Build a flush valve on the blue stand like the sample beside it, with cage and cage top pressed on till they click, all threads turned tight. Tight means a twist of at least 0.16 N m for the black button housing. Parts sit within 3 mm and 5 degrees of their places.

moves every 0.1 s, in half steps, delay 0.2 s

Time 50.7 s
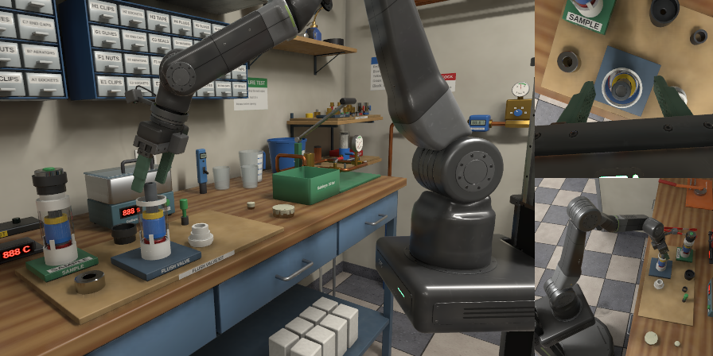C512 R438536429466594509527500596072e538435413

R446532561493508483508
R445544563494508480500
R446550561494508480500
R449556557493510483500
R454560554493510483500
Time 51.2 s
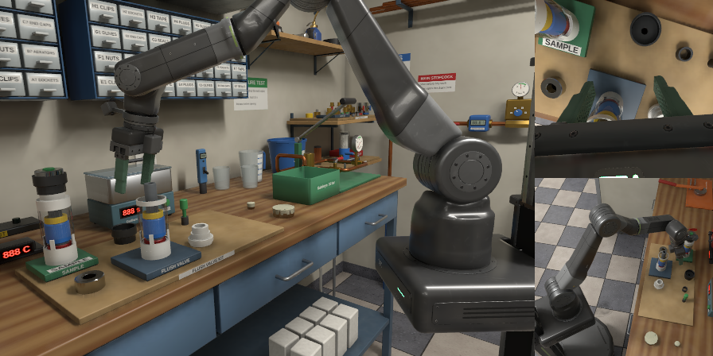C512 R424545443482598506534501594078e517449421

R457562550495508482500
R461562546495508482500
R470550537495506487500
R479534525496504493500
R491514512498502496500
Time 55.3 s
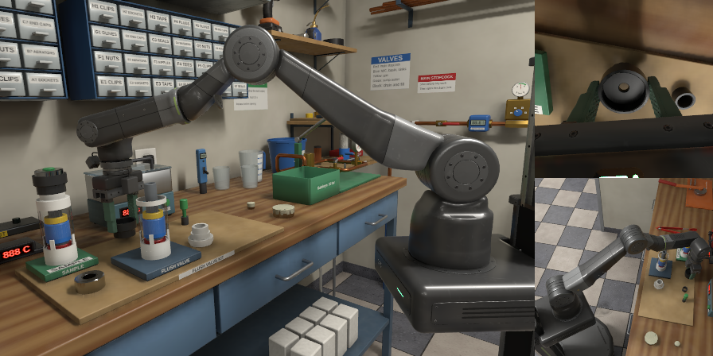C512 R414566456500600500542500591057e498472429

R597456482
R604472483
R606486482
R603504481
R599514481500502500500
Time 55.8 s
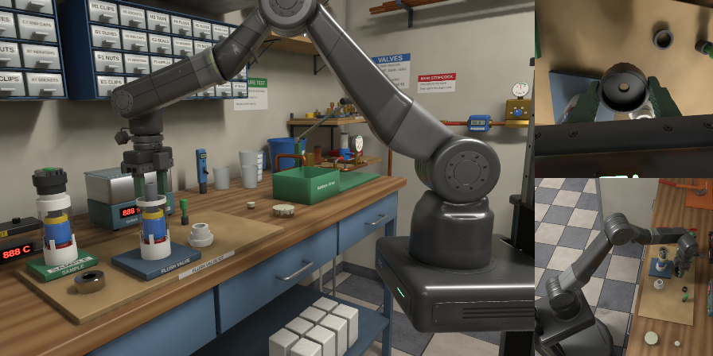C512 R439554452500600500543500590057e518449426

R581516486
R556512490
R529508496
hold
R502498499
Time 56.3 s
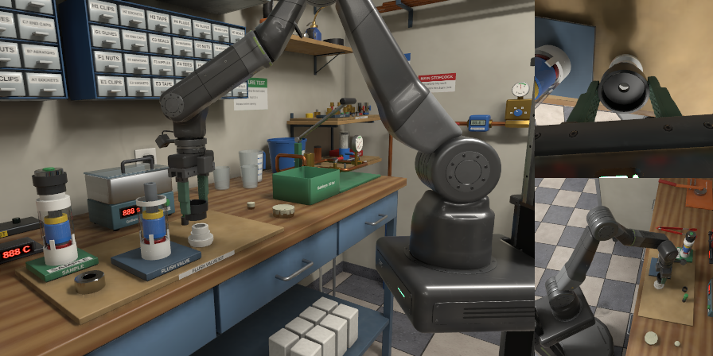C512 R460558448500600500543500590057e528441425

hold
R502500499
R502510499
R502520499
R502522499
R502518499
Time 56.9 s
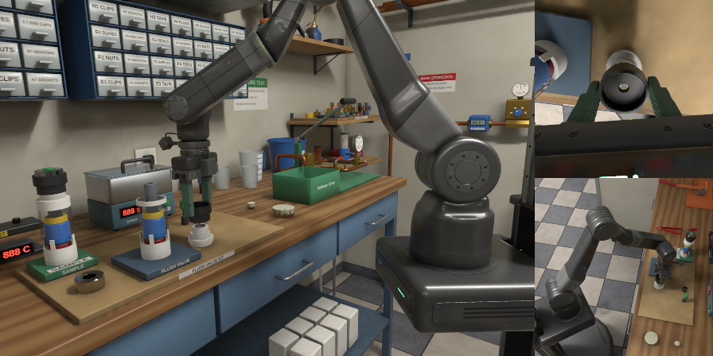C512 R460560448500600500543500590057e527442425

R502514499
R502512499500508500500
R502508499500546500500
R502508499500588500500
R502508499500606500500
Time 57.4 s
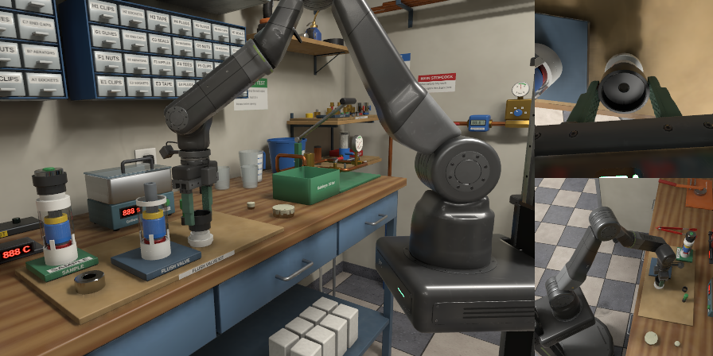C512 R460563448500600500549500587057e525443425

R502508499500610500500
R502508499500612500500
R502508499500612500500
R502508499500612500500
R501508497500612500500
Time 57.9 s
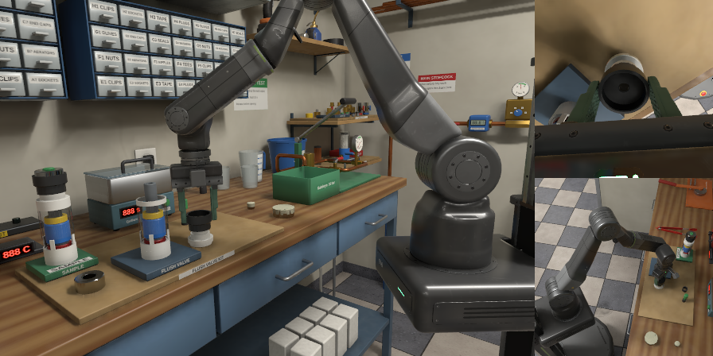C512 R460564448500600500600500495057e525443425

R499508498500612500500
R499508498500612500500
R499508498498612501500
R500508500498612501500
R500508500500612500500
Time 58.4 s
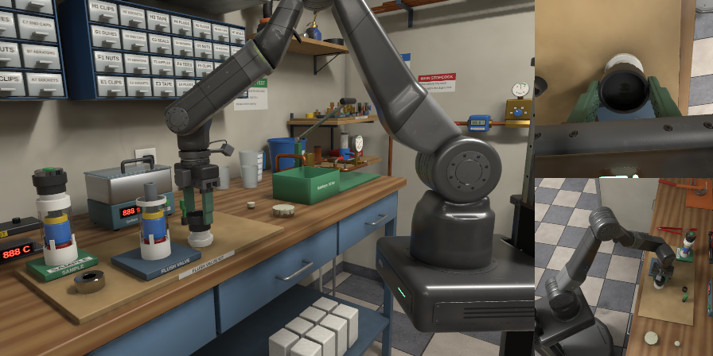C512 R460564448500600500555500416057e525443425

R502508499500610500500
R502508499500610500500
R500508500500612500500
R501508502500612500500
R501508502500612500500
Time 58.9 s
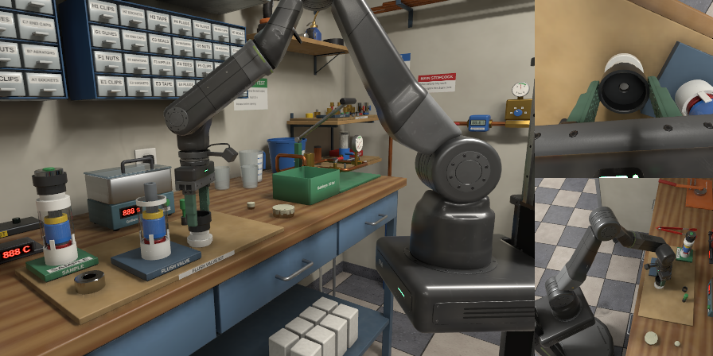C512 R460564448500600500456500410057e524444425

R501508502500612500500
R503508501500612500500
R503508501500612500500
R503508501500612500500
R503508501500612500500
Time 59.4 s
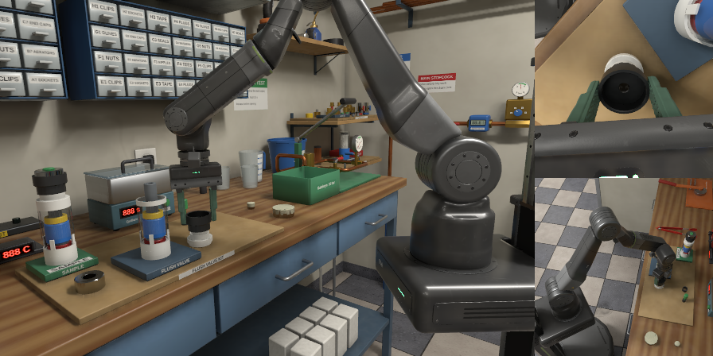C512 R460564448500600500400500493057e524444425

R504508503500604500500
R504508503500564500500
R504508503500524500500
hold
hold
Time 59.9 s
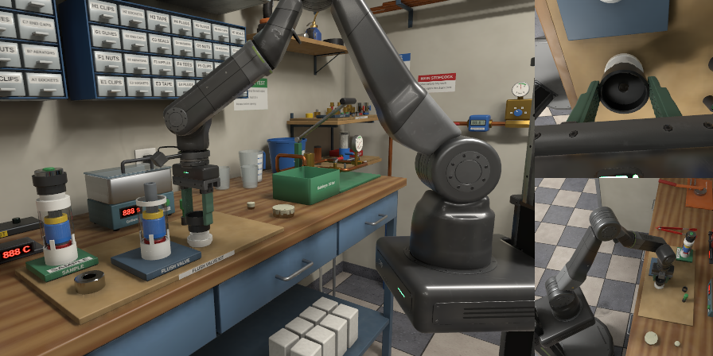C512 R459564448500600500426500567057e524444425

R502498499
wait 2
R503498501
R503500501500500500510
R503500501500500500509
hold
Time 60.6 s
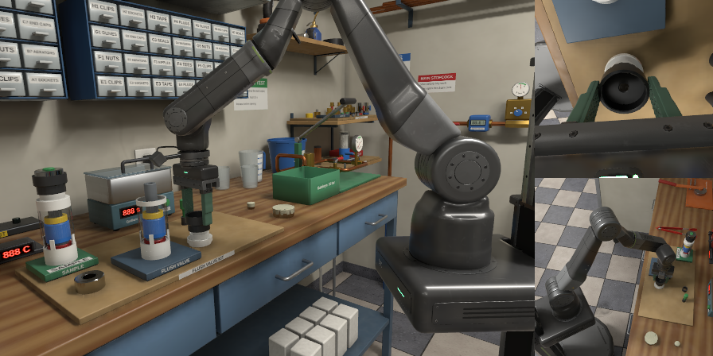C512 R459564448500600500427500568057e525444425

hold
R502498499
hold
R502498499500496500500
R503502501500462500500
R504506500501420502500
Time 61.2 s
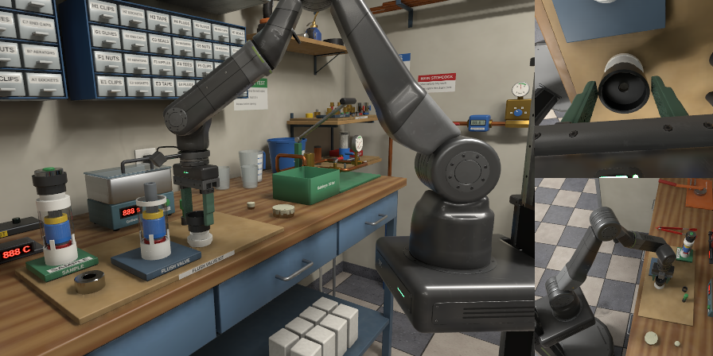C512 R459564448500600500426500568066e525444425

R504506500501396502500
R502500499500390500500
R500498500500390500500
R502498499500390500500
R502498499500390500500
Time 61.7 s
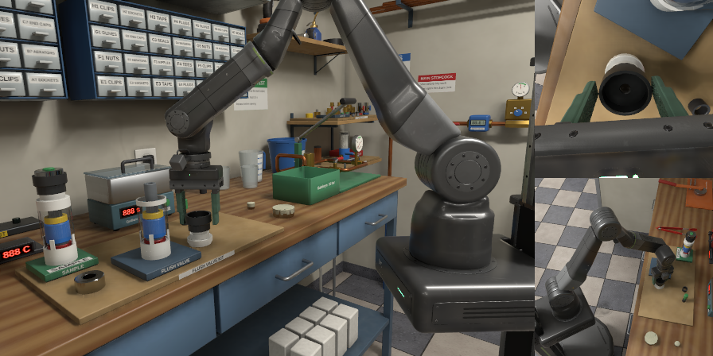C512 R460565448500600500400500493066e524444425

R502498499500390500500
R502498499500390500500
R503498501500390500500
R502496499500390500500
R502498499500390500500
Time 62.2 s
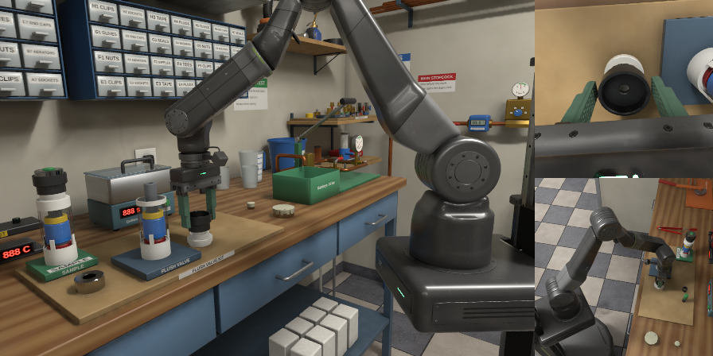C512 R460565448500600500456500410066e524444425

R502498499500390500500
R503498501500390500500
R503498501500390500500
R502498499500390500500
R502498499500390500500
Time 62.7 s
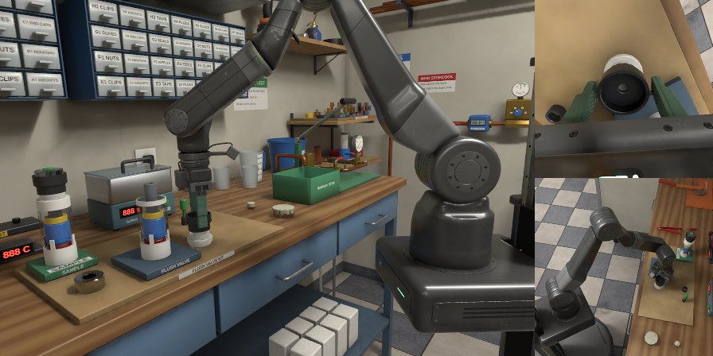C512 R460565448500600500556500417066e524444425

R502498499501390502500
R502498499501390502500
R502496499500390500500
R502498499500390500500
R502498499500390500500
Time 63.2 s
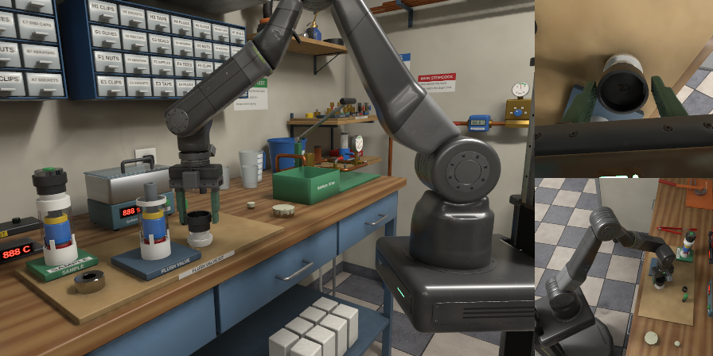C512 R460564448500600500600500506066e525443425

R502498499500390500500
R500498500500392500500
R503498501500428500500
R503498501500472500500
hold
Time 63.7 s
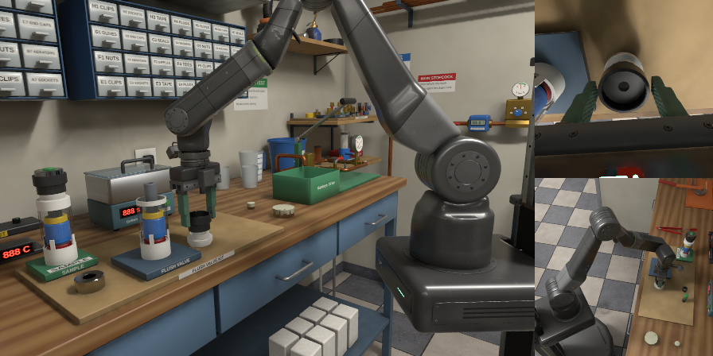C512 R460564448500600500548500588066e525443425

R502498499500500500483
hold
hold
hold
hold
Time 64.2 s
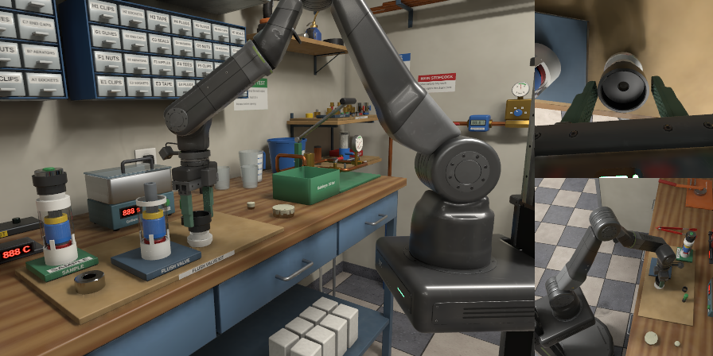C512 R460564448500600500543500590056e525443425

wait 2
R502502499500500500490
R502508499500502500500
R502508499500538500500
R502508499500582500500
R502508499500604500500
R503508501500610500500
R503508501500612500500
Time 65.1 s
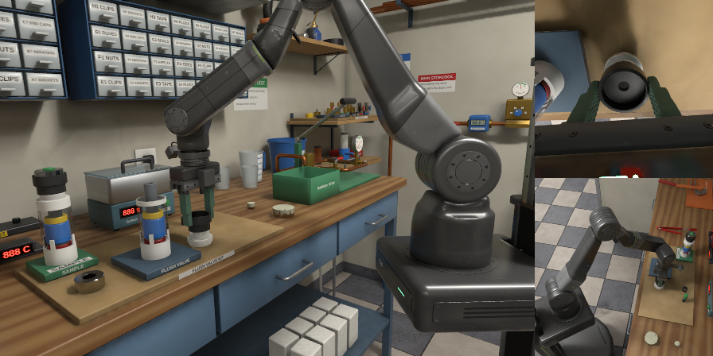C512 R460564448500600500575500566056e524444425

R503508501500612500500
R503508501500612500500
R504508500500612500500
R504508500500612500500
R504508500500612500500
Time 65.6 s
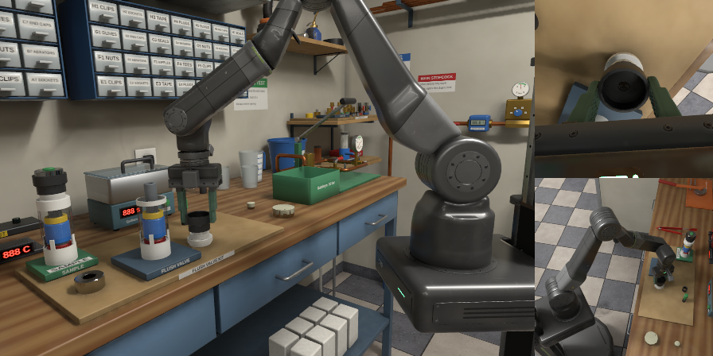C512 R459564448500600500595500469056e524444425

R504510500500612500500
R504510500500612500500
R504510500500612500500
R504510500500612500500
R504510500499612498500
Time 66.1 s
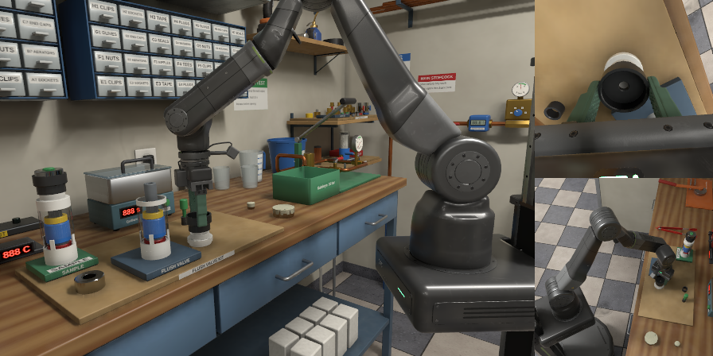C512 R459564448500600500521500402056e524444425

R505510497499612498500
R505508497500612500500
R505508497500612500500
R504510498499612498500
R504510498499612498500
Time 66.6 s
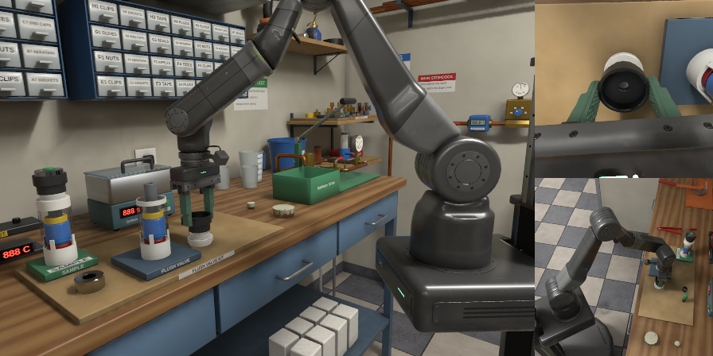C512 R460564449499600500426500433056e525444425

R503510496500612500500
R503510496500612500500
R503510496499612498500
R503510496498608501500
R501508497498574501500
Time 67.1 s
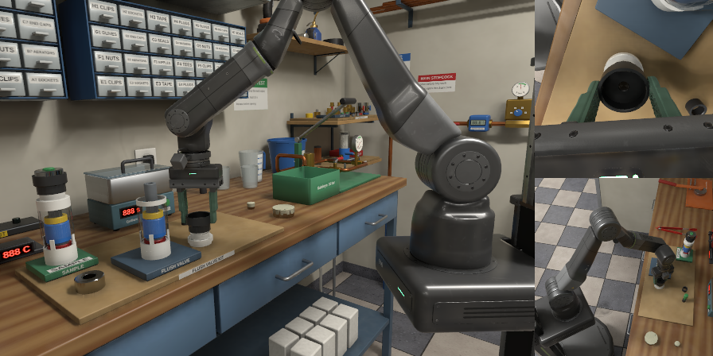C512 R460565449500600500409500541056e524444425

R501508497499530498500
hold
hold
R502500499500500500500
hold
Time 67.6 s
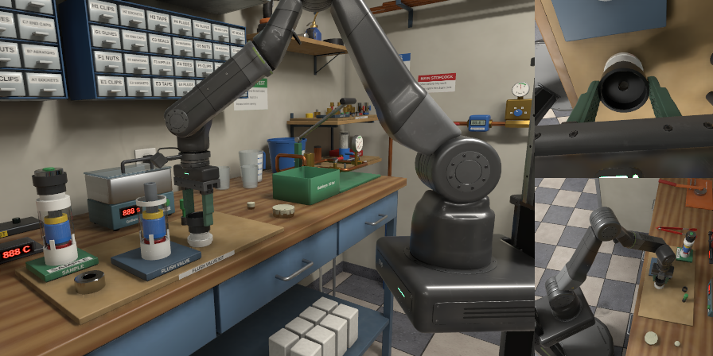C512 R460565448500600500427500568056e524444425

hold
hold
R502498499
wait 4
R503498501500500500510
R503498501500500500509
R502498499
hold
hold
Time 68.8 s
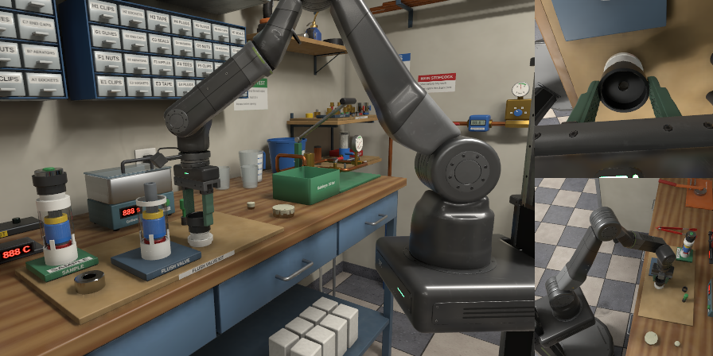C512 R460565448500600500427500568060e524444425

hold
R502502499500480500500
R502506499498436501500
R502506499498402501500
R502502499500392500500
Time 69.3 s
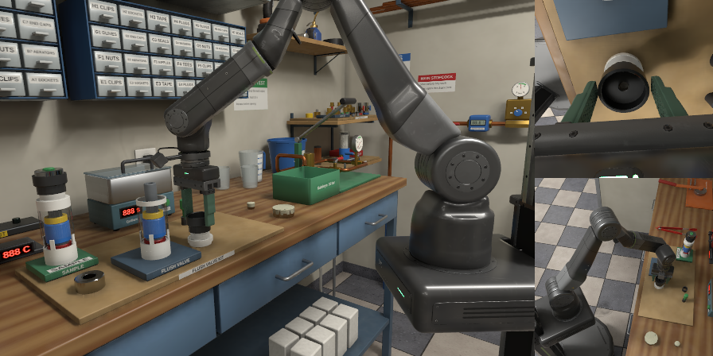C512 R460565448500600500419500558065e524444425

R502500499500390500500
R502498499500390500500
R503498501500390500500
R502498499500390500500
R502498499500390500500
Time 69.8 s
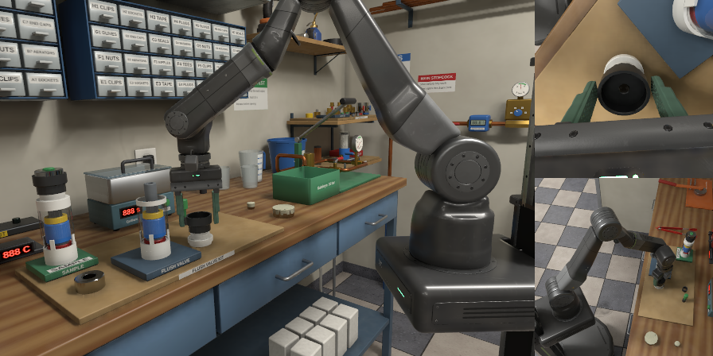C512 R460566448500600500408500460065e524444425

R502498499500390500500
R502498499500390500500
R502498499500390500500
R502498499500390500500
R502498499500390500500
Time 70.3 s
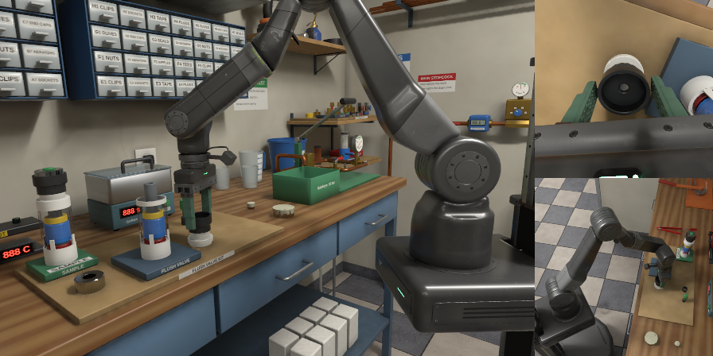C512 R460565448500600500488500401065e524444425

R503496501500390500500
R503496501500390500500
R502498499500390500500
R502498499500390500500
R502498499500390500500
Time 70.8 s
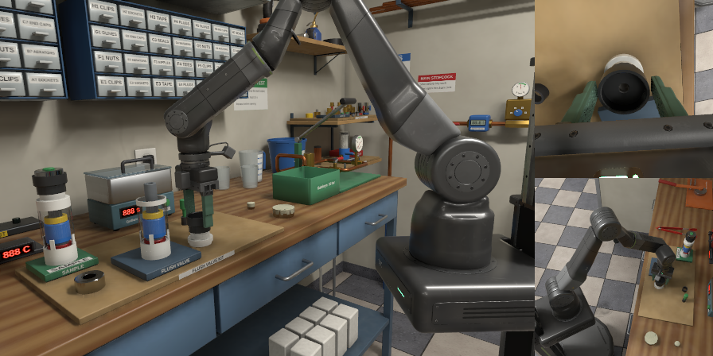C512 R460565448500600500586500448065e524444425

R502498499500390500500
R502498499498390501500
R502498499498390501500
R501498502501390502500
R503498501501390502500
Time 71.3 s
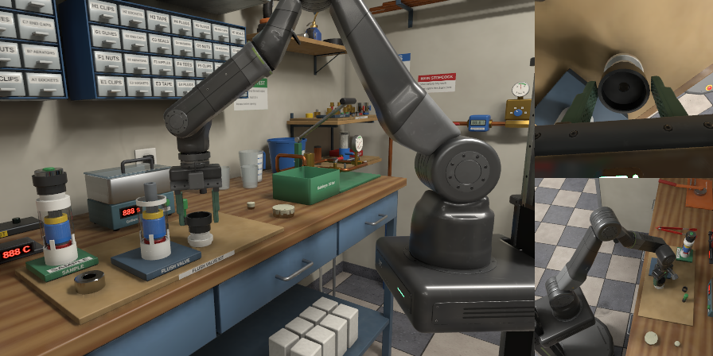C512 R460565448500600500592500539065e524444425

R502498499500410500500
R502498499500454500500
hold
R502498499
R502498499500500500484
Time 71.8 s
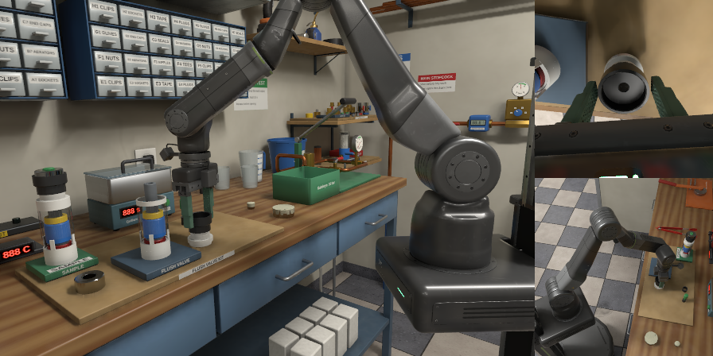C512 R460565448500600500543500590065e524444425

hold
hold
hold
hold
hold
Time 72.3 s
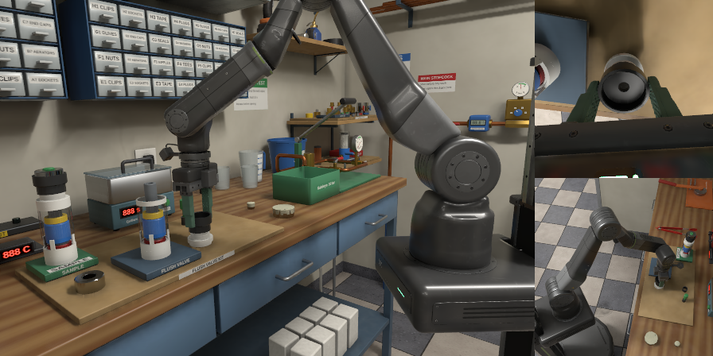C512 R460565448500600500543500590057e524444425

R502500499
R502504499500500500490
R502508499500522500500
R502508499500566500500
R502508499500598500500
R502508499500610500500
R502508499500612500500
R502508499500610500500
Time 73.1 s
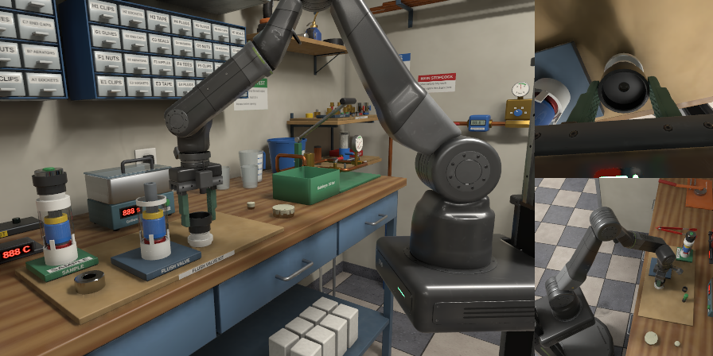C512 R460565448500600500588500547057e524444425

R503508501500610500500
R503508501500612500500
R503508501500612500500
R502508499500612500500
R502508499500612500500
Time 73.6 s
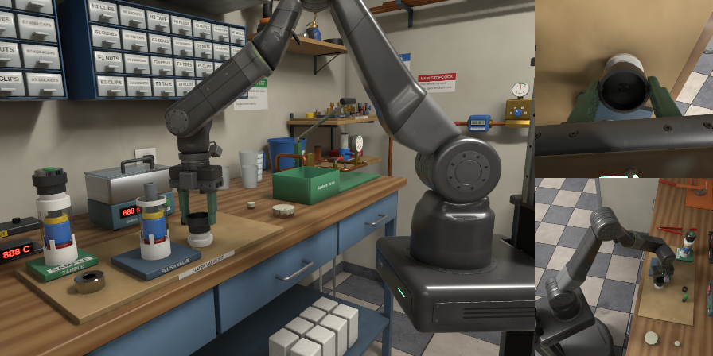C512 R460565448500600500585500448057e524444425

R502508499500612500500
R502508499500612500500
R503508501500612500500
R503508501500612500500
R502508499500612500500
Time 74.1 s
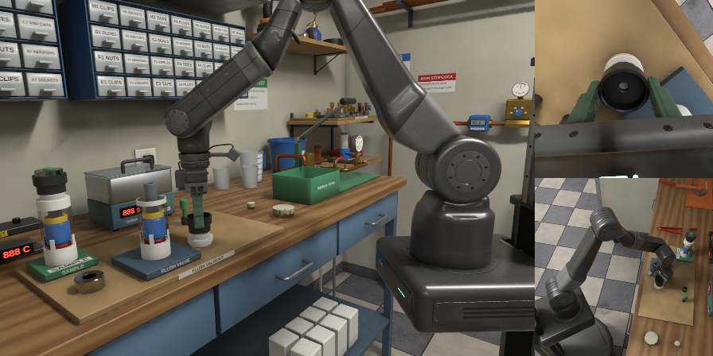C512 R460565448500600500498500400057e524444425

R502508499500612500500
R502508499500610500500
R502508499500610500500
R502508499500612500500
R502508499500612500500
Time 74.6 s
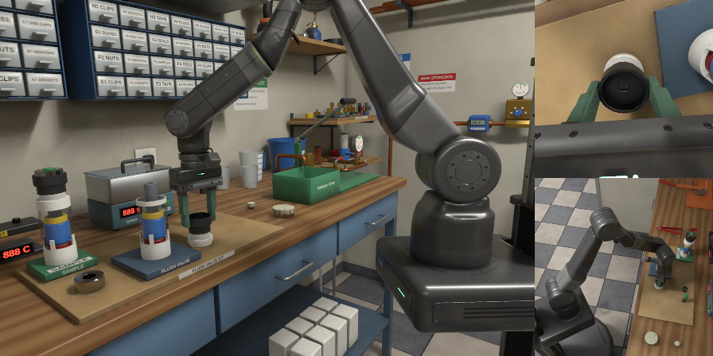C512 R460565448500600500408500461057e524444425

R502508499500612500500
R502508499500612500500
R502508499500612500500
R502508499500590500500
R502508499500546500500
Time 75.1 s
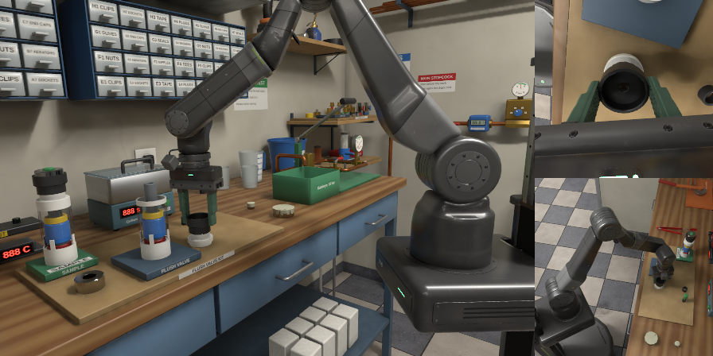C512 R460565448500600500414500551057e524444425

R502508499500514500500
hold
hold
R502500499
hold
hold
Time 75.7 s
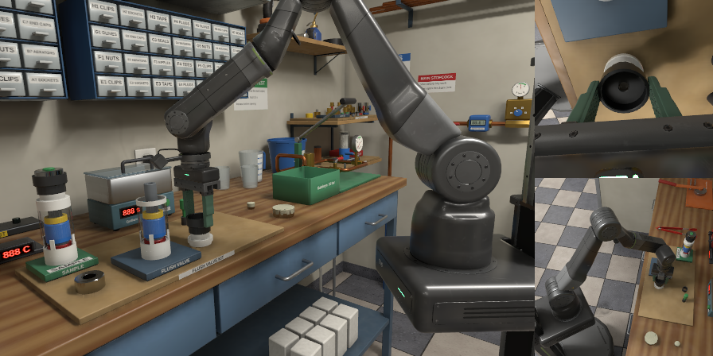C512 R460565448500600500427500568057e524444425

hold
R502498499
hold
hold
hold
R503498501500500500510
R503498501500500500509
R502498499
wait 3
R502500499500492500500
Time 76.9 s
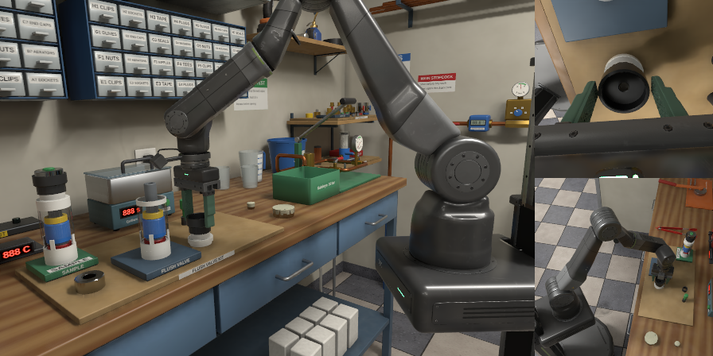C512 R460565448500600500427500568066e524444425

R502504499500454500500
R502506499500414500500
R502504499500394500500
R503500501500390500500
R503498501500390500500
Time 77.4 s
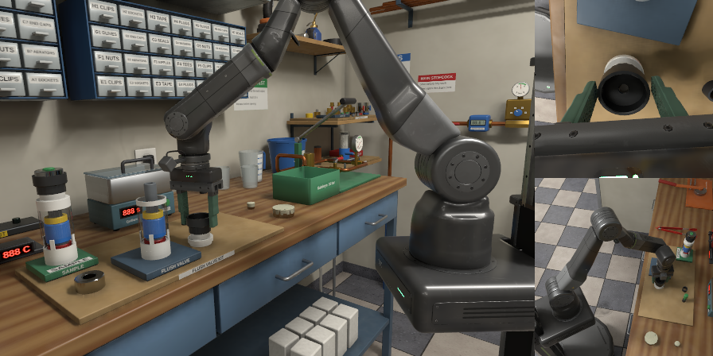C512 R460566448500600500402500520066e523444425

R502498499498390501500
R502498499500390500500
R502498499500390500500
R502498499500390500500
R502498499500390500500
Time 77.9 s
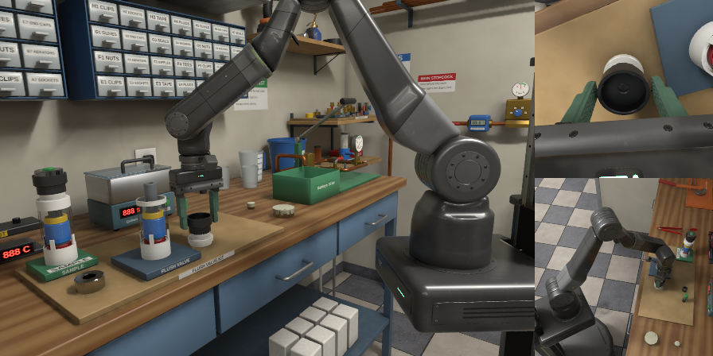C512 R460566448500600500442500419066e524444425

R502498499500390500500
R502498499500390500500
R503498501500390500500
R503498501500390500500
R502498499500390500500
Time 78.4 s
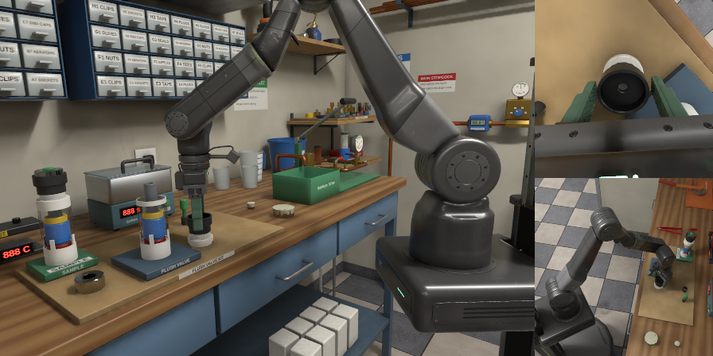C512 R460566448500600500531500405066e524444425

R502498499500390500500
R502498499500390500500
R500498500500390500500
R502496499500390500500
R502498499500390500500
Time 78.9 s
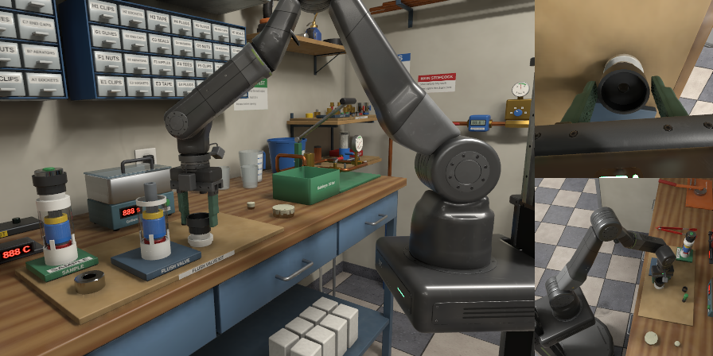C512 R460566448501600500598499479066e524444425

R502498499498390501500
R502498499498390501500
R503498501501390502500
R503498501501396502500
R502498499500436500500
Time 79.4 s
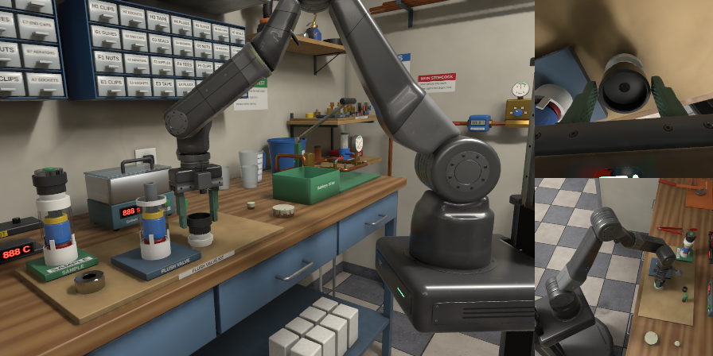C512 R460565448500600500567500574066e524444425

R502498499500478500500
R502498499
R502498499500500500480
hold
hold
hold
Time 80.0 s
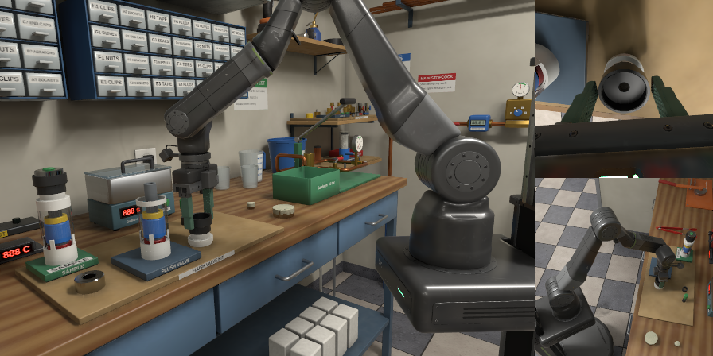C512 R460565448500600500543500590066e524444425

hold
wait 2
R503504501
R503508501500508500500
R502512499500548500500
R502512499500588500500
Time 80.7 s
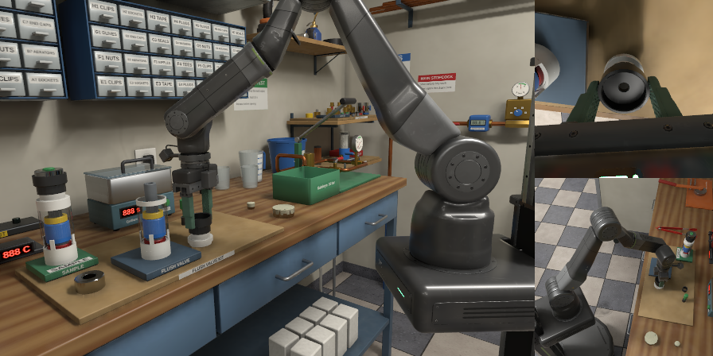C512 R460565448500600500545500589057e524444425

R502514499500606500500
R503516501500610500500
R503518501500612500500
R503518501500612500500
R502520499500612500500
